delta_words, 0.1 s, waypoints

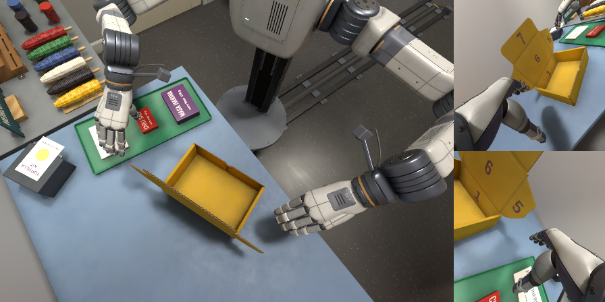R -242 599 277, -11 99 -9, -20 -11 -97, 96, tips 15 -12 123, 21 106 124, 4 106 125, -12 107 122, -27 101 104. L 197 545 76, -16 99 -5, 93 17 32, 96, tips 15 12 123, 21 -103 125, 4 -107 125, -13 -107 122, -28 -102 103. Base. Camera 1537, 5 93 36, 100 -5 0

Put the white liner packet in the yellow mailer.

R left 28 away 8 tipaway 1 cw 13 tipright 2t499500500i500500500m500500500r500499500l499503498 L left 1 tipaway 0t500500500i500497499m500500500r500500500l500500500 B500500500
